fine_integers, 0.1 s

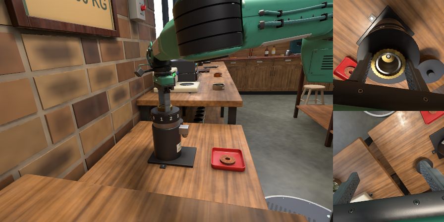R 424 20 467, 0 0 -100, 0 100 0, 110. L 548 375 222, 0 0 -100, 83 -56 0, 58. Camera 119 901 429, 59 -74 -32, -79 -61 -6
42396,1956,46704,-4,-31391,18,11000,54768,37550,22246,-27697,-14777,22,5805

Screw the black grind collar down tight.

42381,1927,46680,-6,-31400,2,11000,54770,37427,22325,-30555,-7518,-125,4820
